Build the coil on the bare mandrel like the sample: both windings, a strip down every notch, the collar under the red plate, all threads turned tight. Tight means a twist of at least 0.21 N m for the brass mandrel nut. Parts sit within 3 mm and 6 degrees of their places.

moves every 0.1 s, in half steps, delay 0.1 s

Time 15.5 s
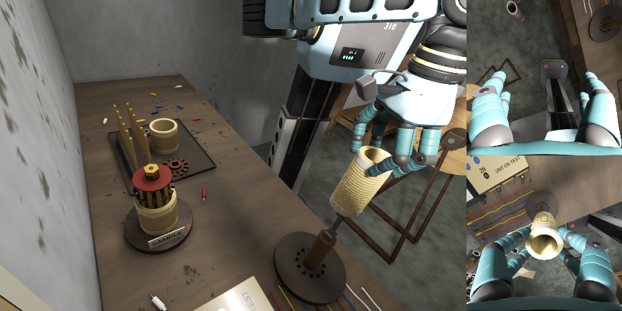C539 R567554319500600501487499599038t519474630i519527631m481529631r481471631e520515378 L650535361500600500400500492112t519566631i519434631m481434631r481566631e709497407

hold
hold
hold
hold
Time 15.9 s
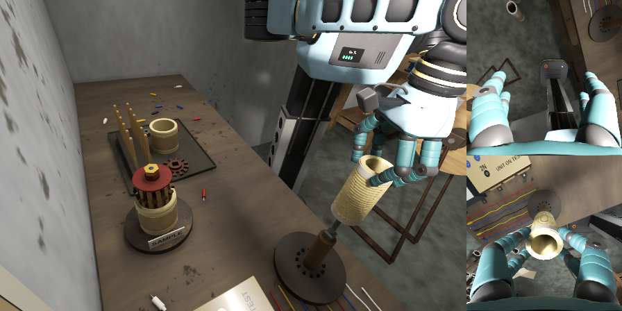C539 R567557318500600500487500599038t519474630i519527631m481529631r481471631e520516378 L649534361500600500400500492112t519566631i519434631m481434631r481566631e709497407

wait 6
R499496504
hold
Ri501476491m501475492r501526491
Ri501476491m501475492r501526491
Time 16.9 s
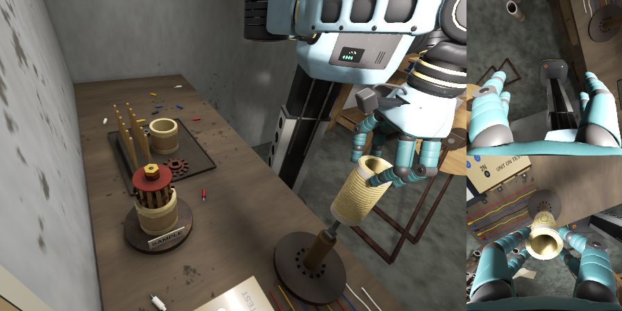C539 R567557318500600500487500599037t519474630i519527631m481529631r481471631e520516378 L649534361500600500400500492112t519566631i519434631m481434631r481566631e709497407

Ri501476491m501475492r501525491
Ri501476492m501475493r501525492
R500504503i501476492m501475493r501525492
R497516503i501476491m501475492r501525491
R497532503502500501500i501476491m501475492r501525491
R497548503i501476491m501475492r501525491
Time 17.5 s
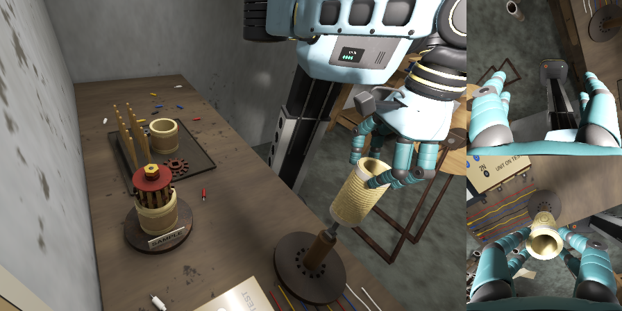C539 R567559318500600500487500599037t519474630i519528631m481530631r481472631e520517378 L649534361500600500400500492112t519566631i519434631m481434631r481566631e709497407

R497560503i501475491m501475492r501525491
R499572504i501475492m501474492r501525492
R499570504i501475492m501474492r501525492
R499558504i501475491m501475492r501525491
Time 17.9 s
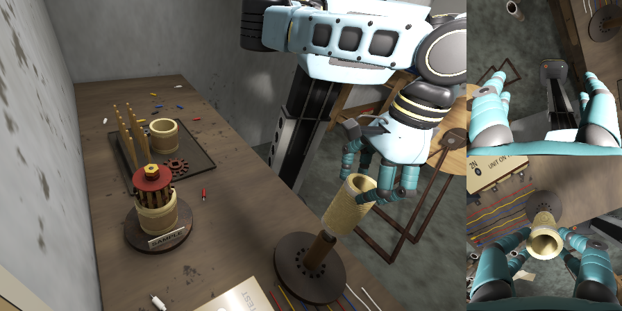C539 R566569318500600501487499599037t519474630i519528631m481530631r481472631e519521378 L649534361500600500400500492112t519566631i519434631m481434631r481566631e709497407

R500542503i501475491m501475492r501525491
R500532503i501475491m501475492r501525491
R500530503i501475491m501474492r501525491
R500534503i501475491m502474492r501525491
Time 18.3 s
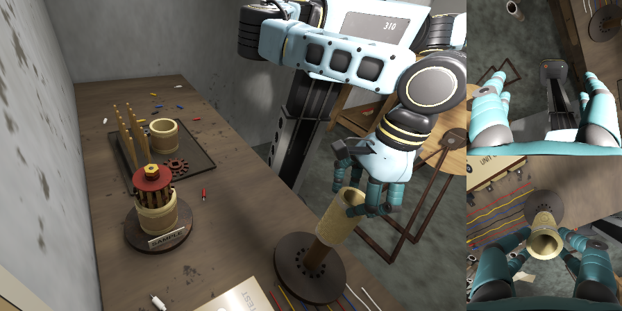C539 R566577318500600500487499599037t519474630i519528631m481530631r481472631e519525378 L649534361500600500400500492112t519566631i519434631m481434631r481566631e709497407

R500550503i502475491m502475492r502525491
R500572503i502475491m502475492r502525491
R500592506i502475491m502475492r502525491
R499602504t499514496i502475491m502474492r502525491
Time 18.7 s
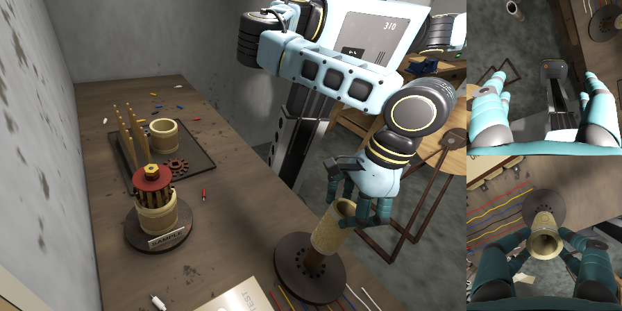C539 R566587318500600501487499599037t519474630i519528631m481530631r481472631e519528378 L649534361500600500400500492112t519566631i519434631m481434631r481566631e709497407

R499598504i502475491m502474492r502525491
R500582503i502475492m502475492r502525492
R500562503i502475492m502475492r502525492
R499546504i502475492m502474492r502525492
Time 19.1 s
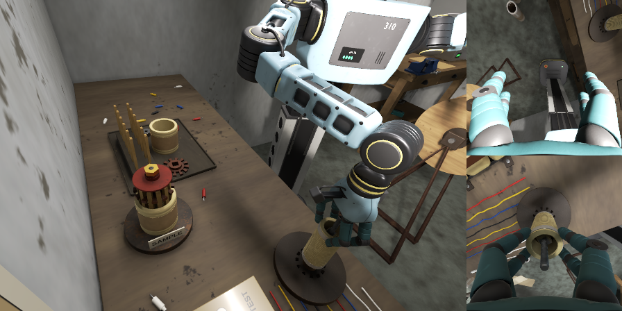C539 R566603318500600501487499599038t519474630i519528631m481530631r481472631e520535378 L649534361500600500400500492112t519566631i519434631m481434631r481566631e709497407

R500530503i502475491m502474492r502525491
R499518504i502475491m502474492r502525491
R500506503i502475491m502475492r502525491
Ri502475492m502474492r502525492
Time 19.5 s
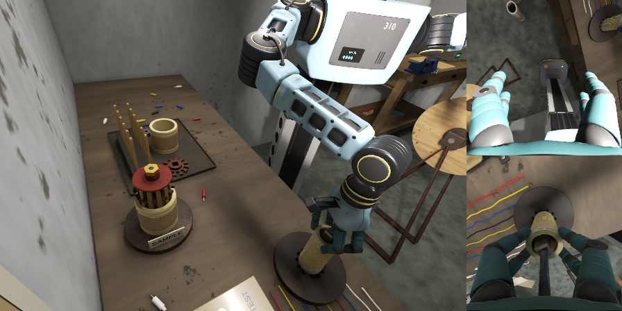C539 R566608318500600501487499599038t519474630i519528631m481530631r481472631e521538378 L649534361500600500400500492112t519566631i519434631m481434631r481566631e709497407

Ri502475492m502474492r502525492
Ri502475491m502474492r502525491
Ri502475491m502475492r502525491
Ri502475491m502475492r502525491
R500500503t499511498i501481495m501480495r501519495
Rt500504499i500493499m500493499r500507499
Rt500499500i500501500m500501500r500499500
Rt500497500i500503500m500503500r500497500
R500496503t500496500i500505500m500505500r500495500
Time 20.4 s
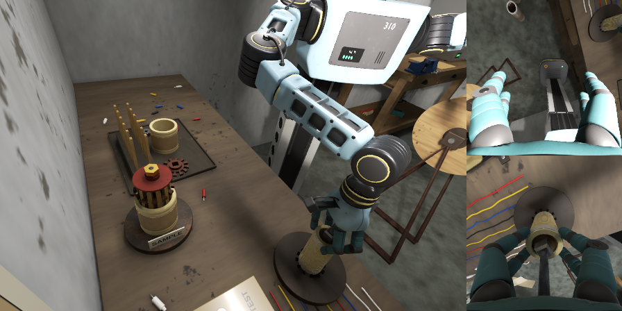C539 R566608318500600500487500599041t519472631i519529631m481531631r481470631e521538378 L649534361500600500400500492112t519566631i519434631m481434631r481566631e709497407

R500480503t500482500i500517500m500517500r500483500
R498458506t500467499i500528500m500527500r500472500
R480444517t500471500i500529500m500527500r500472500
R458444533500502500500m500518499
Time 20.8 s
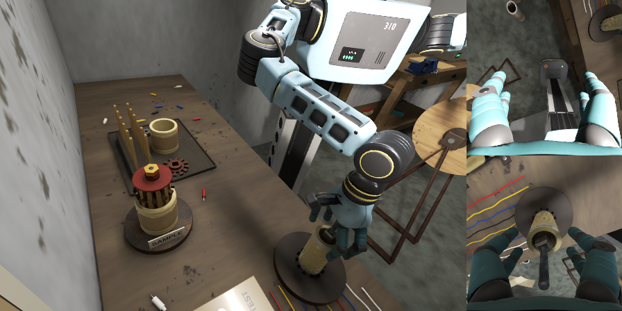C539 R566605318500600500487500599086t519447631i519549632m481550632r481450632e520537378 L649535361500600500400500492112t519566631i519434631m481434631r481566631e709497407

R430458551500510494500r500491499
R410476565499518489500i500503499
R395490576499526483500m500501500
R387498582499530483500
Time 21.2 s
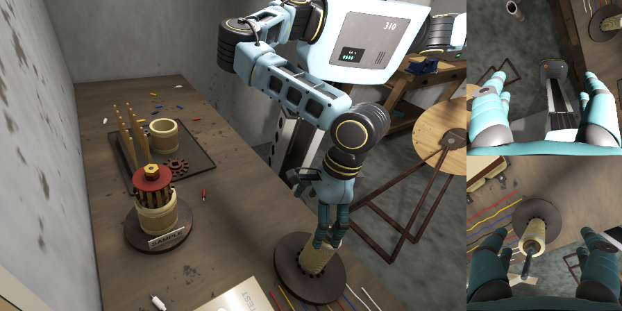C539 R555598326503600499493501600110t519437631i519563631m481563631r481437631e508534384 L650535361500600500400500492112t519566631i519434631m481434631r481566631e709497407

R384500585499532483500e395486613
R384502585499530483500e409480614
R386502586499528483500
R386504586500528484500
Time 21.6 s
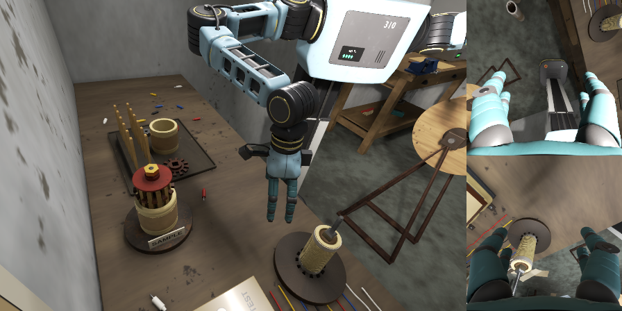C539 R537598338513599496511503599110t519437631i519563631m481563631r481437631e490532402 L649534361500600500400500492112t519566631i519434631m481434631r481566631e709497407

R387506588500528484500
R389504589500528484500
R392504592499526486500
R392504594499526486500
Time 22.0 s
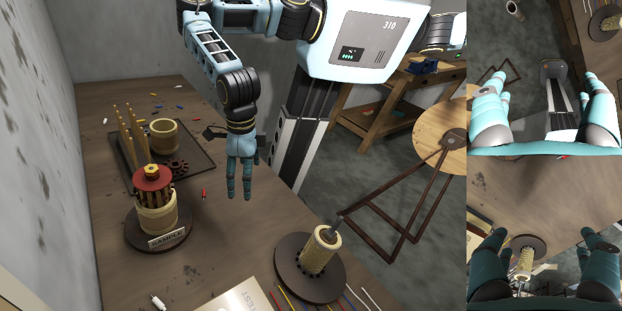C539 R518599352521598493526502596110t519437631i519563631m481563631r481437631e480528423 L649534361500600500400500492112t519566631i519434631m481434631r481566631e709497407

R395504597496526486500
R398504597496526486500
R401504599495526488500e510474620
R403504604494526489500e520476615
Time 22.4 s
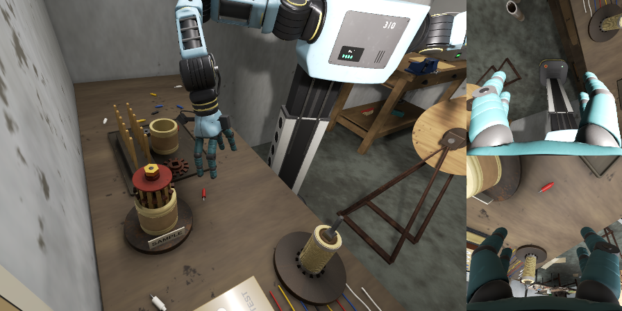C539 R501600368527595487540501592110t519437631i519563631m481563631r481437631e477522444 L649534361500600500400500492112t519566631i519434631m481434631r481566631e709497406

R404504605492526488500e527482613
R407504608492526488500
R410502607492526488500
R412504609491526489500
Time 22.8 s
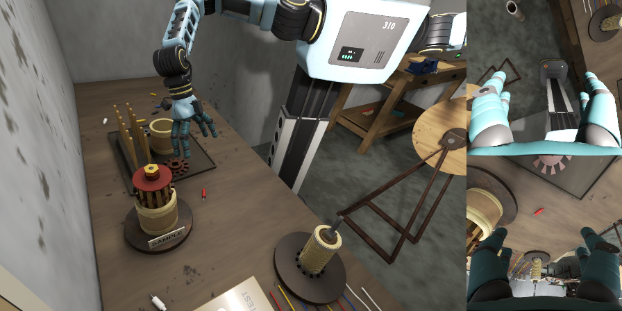C539 R485601384532592478554502584110t519437631i519563631m481563631r481437631e481519463 L649534361500600500400500492112t519566631i519434631m481434631r481566631e709497406

R413504610491528489500e538508578
R415504611489528488500
R415506614490530487500
R418508614489532485500
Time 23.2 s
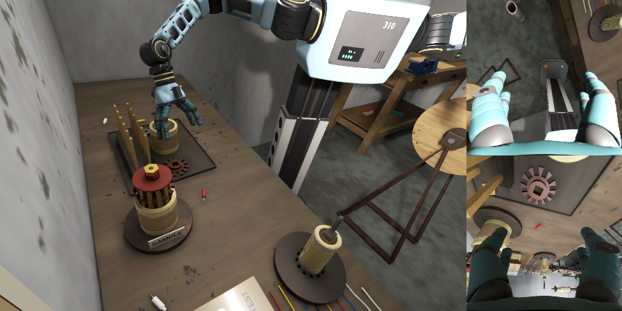C539 R470602401534589468566502575110t519437631i519563631m481563631r481437631e487519476 L649534361500600500400500492112t519566631i519434631m481434631r481566631e709497406

R419508612490532487500
R423510605489528488500e522534532
R432518592494520492500e511534515
R446528575e502536501
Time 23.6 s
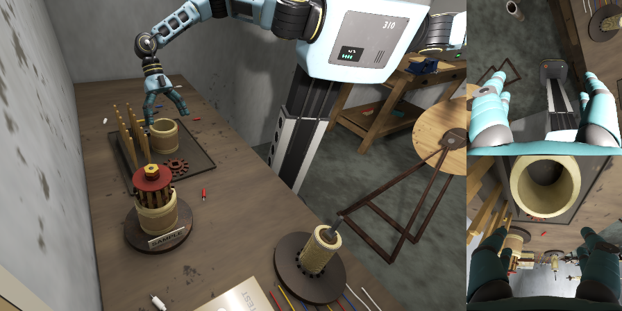C539 R456603419534583457578500562110t519437631i519563631m481563631r481437631e492523484 L649534361500600500400500492112t519566631i519434631m481434631r481566631e709497406

R465534549
R483534525
R495526509
hold
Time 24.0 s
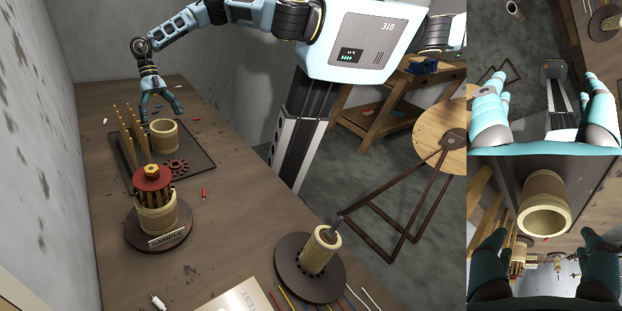C539 R450609426534583455580500560110t519437631i519563631m481563631r481437631e492528484 L649534361500600500400500492112t519566631i519434631m481434631r481566631e708498406

hold
hold
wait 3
R503498500
hold
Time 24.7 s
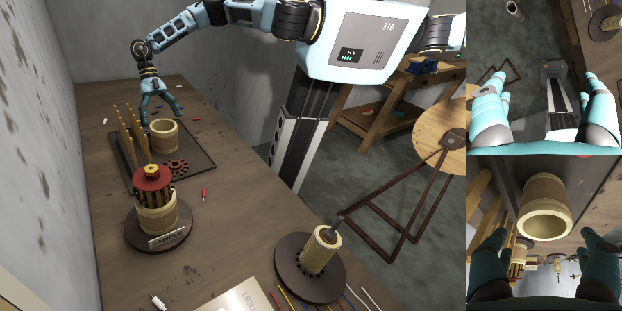C539 R450610426534583455580500560110t519437631i519563631m481563631r481437631e492529483 L649534361500600500400500492112t519566631i519434631m481434631r481566631e708498406

hold
hold
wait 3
R504514501
R507530501
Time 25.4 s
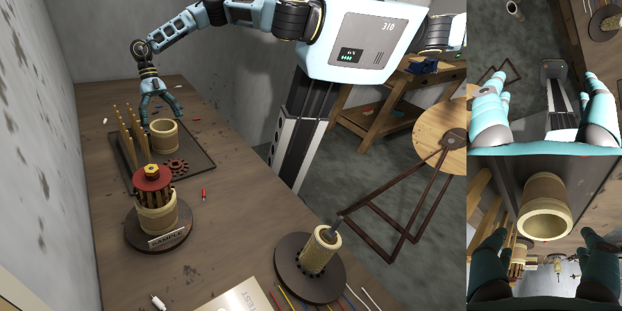C539 R450610426534583455580500560110t519437631i519563631m481563631r481437631e492529483 L649534361500600500400500492112t519566631i519434631m481434631r481566631e708498406

R504542501
R503544503
R502542501
R502536501
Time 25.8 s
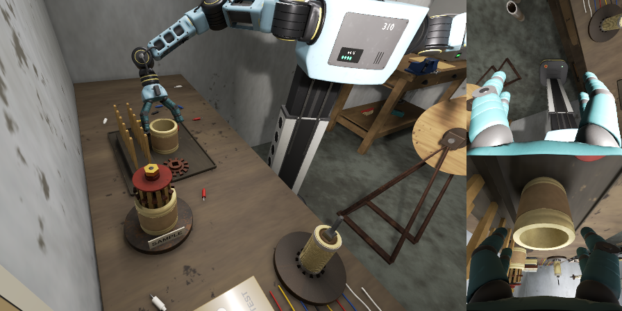C539 R451617426534583455580500560110t519437631i519563631m481563631r481437631e491532482 L649534361500600500400500492112t519566631i519434631m481434631r481566631e708498406

R503524503
R503512503
hold
hold
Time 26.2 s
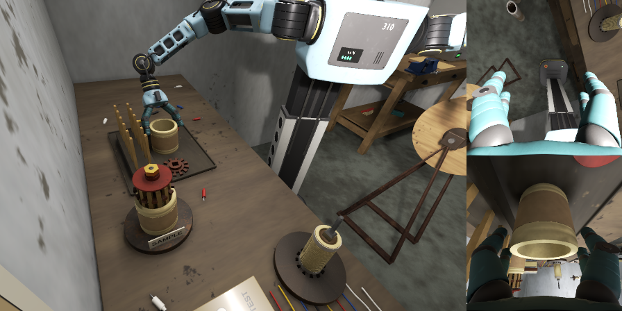C539 R451621426534583455580500560110t519437631i519563631m481563631r481437631e490535481 L649534361500600500400500492112t519566631i519434631m481434631r481566631e708498406

hold
Rt500505500i500494500m500495500r500505500
hold
Rt500505500i500494500r500505500
Rt500505500i500495500m500496500r500505500
Rt500505500i500495500m500496500r500505500
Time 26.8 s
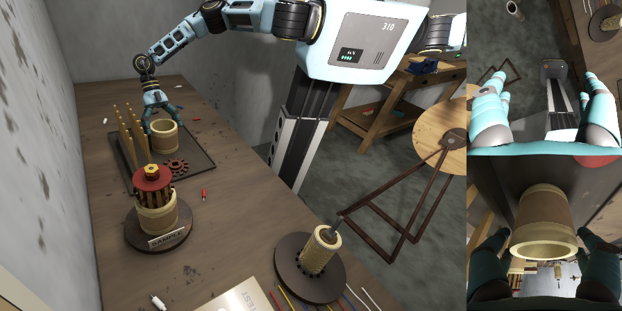C539 R451621426534583455580500560099t519442631i519557631m481559631r481442631e490535481 L649534361500600500400500492112t519566631i519434631m481434631r481566631e708498406

Rt500505500i500495500m500496500r500505500
Rt500505500i500495500m500496500r500504500
Rt499500500i500494500m500496500r500499500
Rt500504501i500493501m500495501r500506501
Rt500515501i500478501m500479501r500522501
Rt500526500i500464498m500465499r500538498
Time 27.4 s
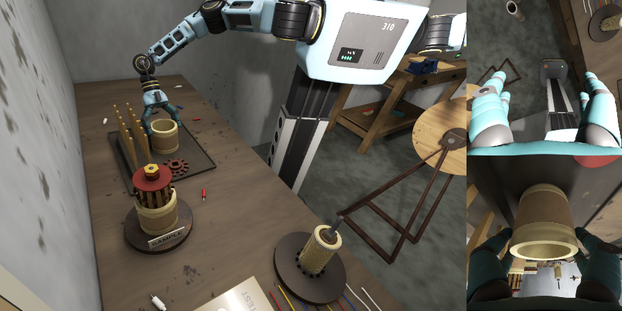C539 R451621426534583455580500560089t519446631i519552631m481553631r481445631e490535481 L649534361500600500400500492112t519566631i519434631m481434631r481566631e708498406

Rt500529499i500459495m500460497r500542496
R502494501i500458495
R503478503t500527499
R504456501m500460496r500539496
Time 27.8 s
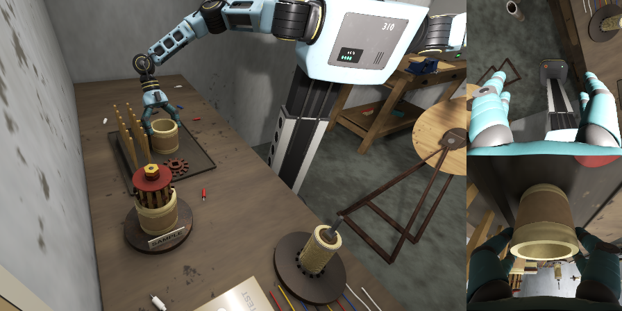C539 R451621426534583456580500560086t519449631i519551631m481552632r481449631e490535481 L649534361500600500400500492112t519566631i519434631m481434631r481566631e708498406

R519434487
R537418469499498502500
R561420444499494502500e510436513
R581428427500490500500e503438503
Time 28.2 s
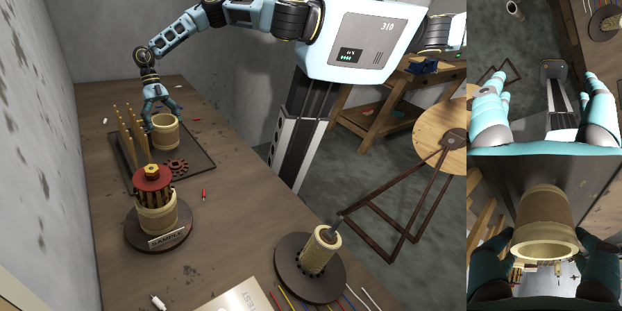C539 R453613424533583456580500560085t519449631i519551631m481552632r481449631e492529483 L649534361500600500400500492112t519566631i519434631m481434631r481566631e708498406

R593440414498486499500
R597446409498484499500
R600448409498484499500
R600450409498486499500
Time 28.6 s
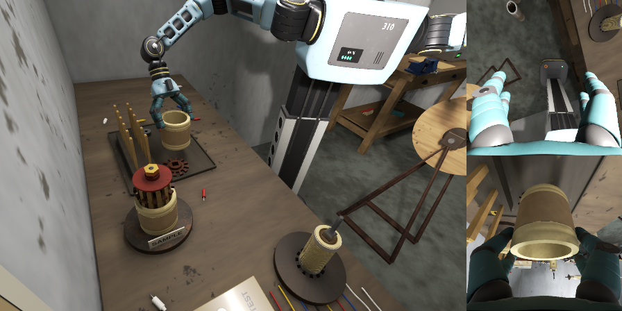C539 R467603411536584458576500565085t519449631i519551631m481552632r481449631e492519484 L649534361500600500400500492112t519566631i519434631m481434631r481566631e708498406

R602450409498486499500e484480476
R602450409498486499500
R601450407498486499500
R600452409498486499500
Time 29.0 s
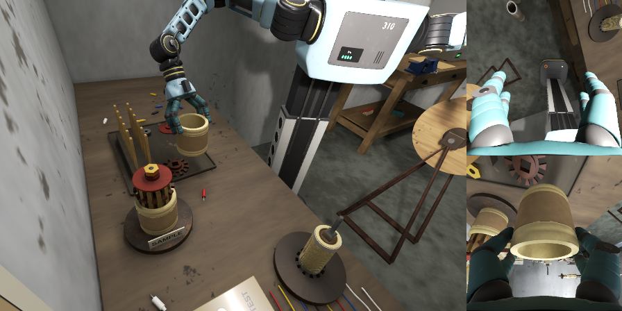C539 R483595396539584461571500571085t519449631i519551631m481552632r481449631e490514480 L649534361500600500400500492112t519566631i519434631m481434631r481566631e709497406

R601452407498486499500
R601452407497486500500
R601450407496488499500e468508427
R600450409496488499500e467518424
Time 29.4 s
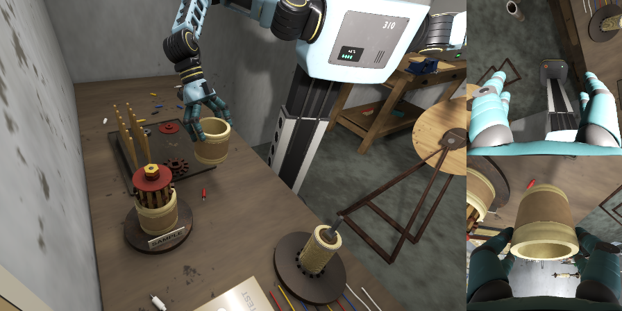C539 R499588381542584465565500576085t519449631i519551631m481552632r481449631e485512470 L649534361500600500400500492112t519566631i519434631m481434631r481566631e709497406

R600450409498488499500
R600450409498486499500
R600450409498486499500
R601450407498488499500
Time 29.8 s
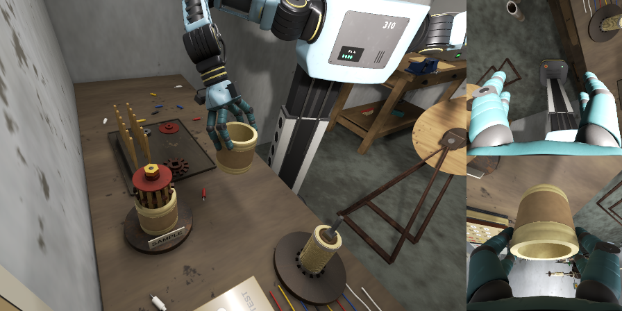C539 R515581365545583468559500581085t519449631i519551631m481552632r481449631e480515457 L649534361500600500400500492112t519566631i519434631m481434631r481566631e709497406

R601450407498488499500
R601448407497488500500
R601448410496488499500
R601450410497486500500
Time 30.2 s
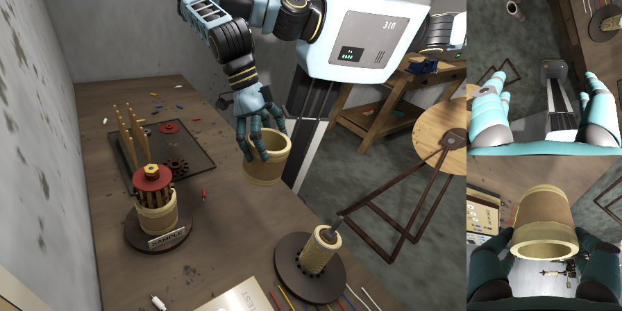C539 R531574350547583471553499585085t519449631i519551631m481552632r481449631e477522437 L649534361500600500400500492112t519566631i519434631m481434631r481566631e709497407

R601452410498486499500
R600452409498486499500e552534360
R601452407498484499500e565520363
R600456412497484500500
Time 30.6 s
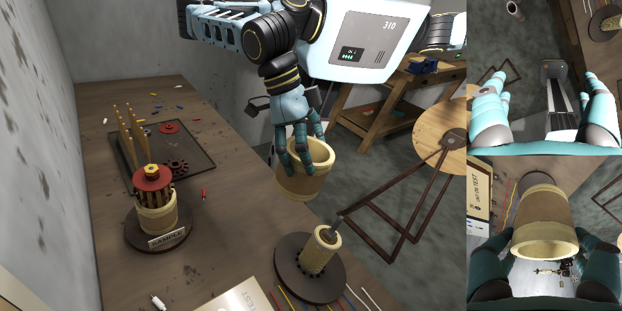C539 R548567335549583475546499589085t519449631i519551631m481552632r481449631e483529415 L649534361500600500400500492112t519566631i519434631m481434631r481566631e709497407

R589468421
R576486436
R548506460
R524520481
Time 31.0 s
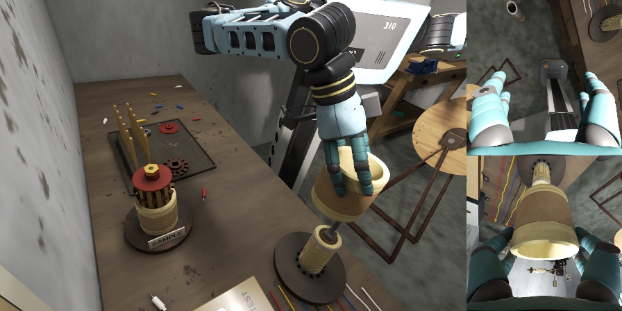C539 R563562321551583479539500592085t519449631i519551631m481552632r481449631e494531396 L649535361500600500400500492112t519566631i519434631m481434631r481566631e709497407

R507520495
hold
hold
hold
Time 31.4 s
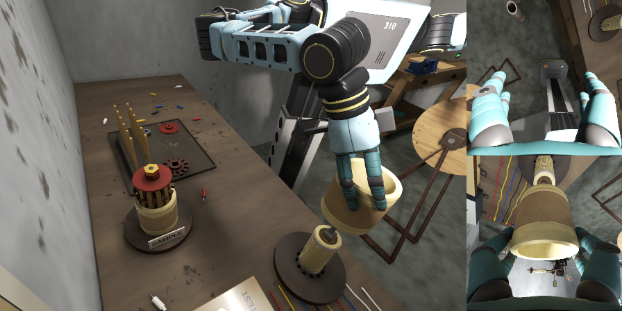C539 R566565318551583478539500592085t519449631i519551631m481552632r481449631e496532394 L649534361500600500400500492112t519566631i519434631m481434631r481566631e709497407

hold
hold
hold
R500494506
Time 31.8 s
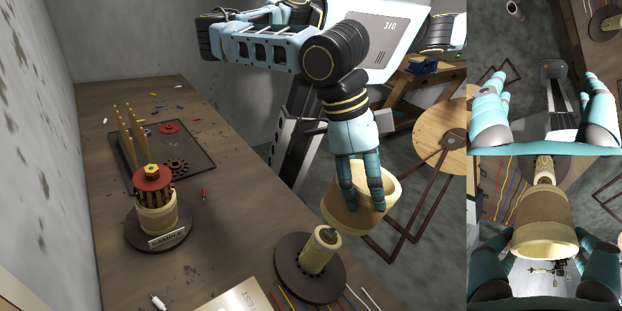C539 R566566318551583478539500592085t519449631i519551631m481552632r481449631e496532394 L649535361500600500400500492112t519566631i519434631m481434631r481566631e709497407

R499494507
hold
hold
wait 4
R500510503
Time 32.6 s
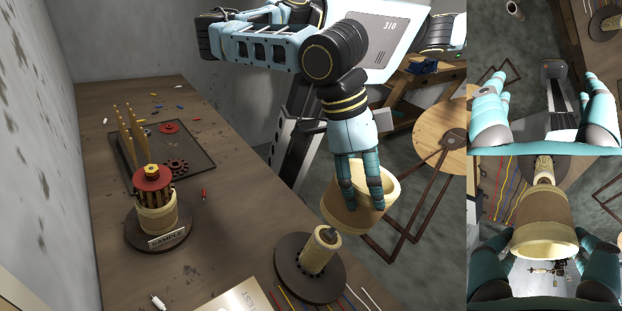C539 R566565318551583478539500592085t519449631i519551631m481552632r481449631e496532394 L649534361500600500400500492112t519566631i519434631m481434631r481566631e709497407

R500528503
R500546503503500500500
R500558503
R502576504
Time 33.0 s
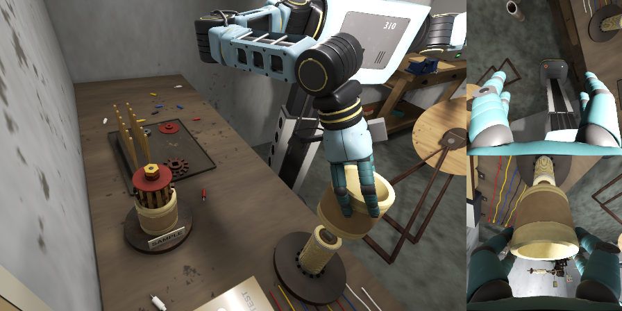C539 R566571318551583478539500592085t519449631i519551631m481552632r481449631e496534394 L649534361500600500400500492112t519566631i519434631m481434631r481566631e709497407

R502594504
R502610504
R500618506
R499618504
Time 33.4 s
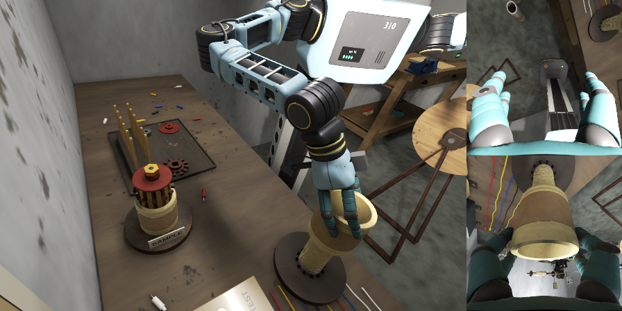C539 R566587318551583479539499592085t519449631i519551631m481552632r481449631e497538395 L649534361500600500400500492112t519566631i519434631m481434631r481566631e709497407

R499612504
R499596504
R502580504
R500564506
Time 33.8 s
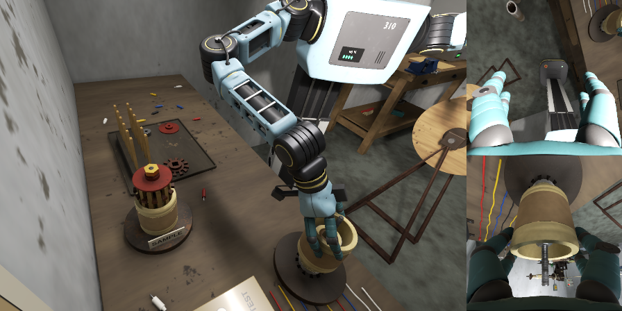C539 R566605318552583479539499592085t519449631i519551631m481552632r481449631e499545395 L649534361500600500400500492112t519566631i519434631m481434631r481566631e709497407

R500550506
R499530504499500502500
R500512503
hold
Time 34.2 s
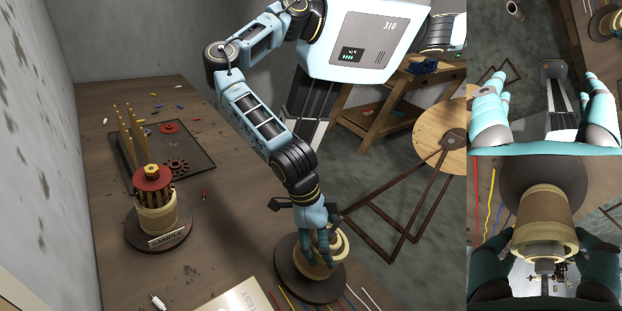C539 R566614318551583479539499592085t519449631i519551631m481552632r481449631e501549395 L649534361500600500400500492112t519566631i519434631m481434631r481566631e709497407

hold
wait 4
R500498503
R500500503
R500504503
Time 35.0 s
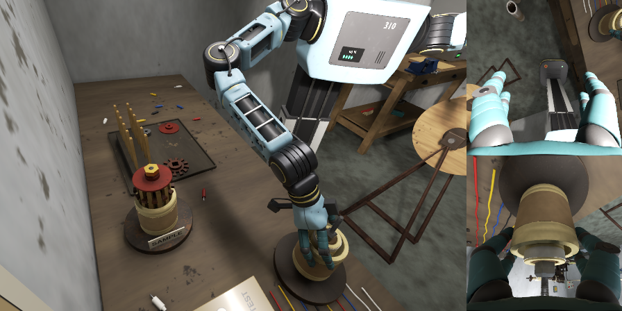C539 R566614318551583479539500592085t519449631i519551631m481552632r481449631e501549395 L649534361500600500400500492112t519566631i519434631m481434631r481566631e709497407

R499506504
R500508506
R500508506
R500504503
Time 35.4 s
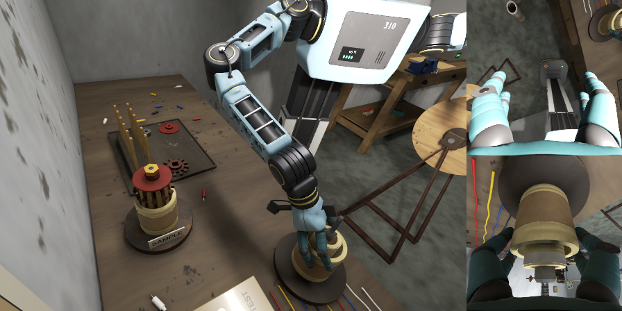C539 R566616318551583479539499592085t519449631i519551631m481552632r481449631e501550395 L649534361500600500400500492112t519566631i519434631m481434631r481566631e709497407

hold
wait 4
R500498503t499514501i500478501m500479501r500520501
Rt500501500i500501500m500501500r500501500
Rt500498500i500502500m500502500r500498500
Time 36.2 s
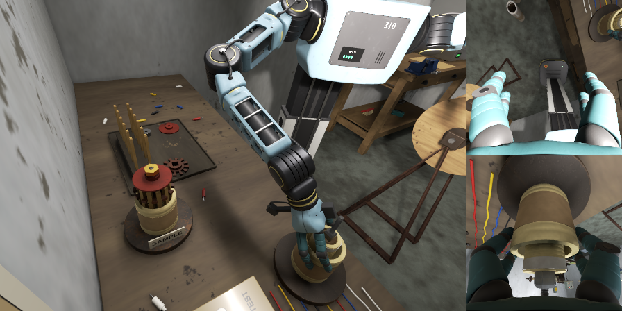C539 R566617318551583479539500592087t519449631i519552631m481553631r481449631e502550395 L649534361500600500400500492112t519566631i519434631m481434631r481566631e709497407

R502494504t500496500i500503500m500503500r500496500
R502476504t500491500i500507500m500507500r500492500
R500454503t500492500i500507500m500508500r500491500
R500426503t500496500i500505500m500503500r500495500
R500408503i500501500r500499500
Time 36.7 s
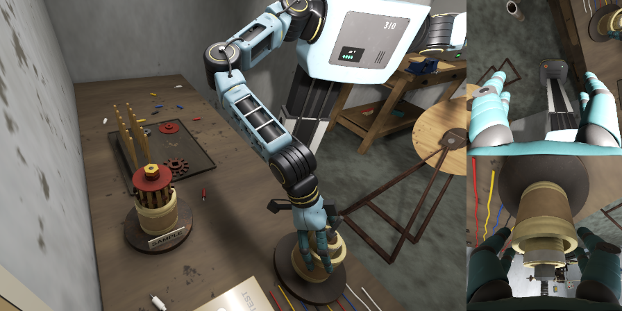C539 R566614318551583478539500592102t519440631i519559631m481560631r481441631e501549395 L649534361500600500400500492112t519566631i519434631m481434631r481566631e709497407

R500406503
R502418504
R500444503
R502470501
